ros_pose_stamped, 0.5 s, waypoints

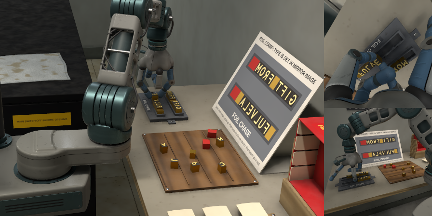R 454 359 43, 0 0 -100, 100 -7 0, 16, tips 0 -19 158, 125 0 136, 0 16 157, 24 0 98. Base. Camera -18 -1222 758, 27 87 -42, 96 -28 5
pose: {position: {x: 0.4542, y: 0.3590, z: 0.0429}, orientation: {x: 0.730, y: 0.683, z: 0.001, w: 0.001}}
gripper: {position: 0.0156}
thumb: {thumb_x: 0.0000, thumb_y: -0.0188, thumb_z: 0.1575}
index: {index_x: 0.1252, index_y: 0.0000, index_z: 0.1364}
middle: {middle_x: 0.0000, middle_y: 0.0158, middle_z: 0.1567}
ring: {ring_x: 0.0235, ring_y: 0.0000, ring_z: 0.0984}
base: {forward: 0.0000, left: 0.0000, turn_left: 0.000}

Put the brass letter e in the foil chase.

pose: {position: {x: 0.4531, y: 0.3586, z: 0.0403}, orientation: {x: 0.730, y: 0.683, z: 0.002, w: 0.000}}
gripper: {position: 0.0007}
thumb: {thumb_x: 0.0000, thumb_y: -0.0138, thumb_z: 0.1553}
index: {index_x: 0.1262, index_y: 0.0000, index_z: 0.1353}
middle: {middle_x: 0.0000, middle_y: 0.0074, middle_z: 0.1524}
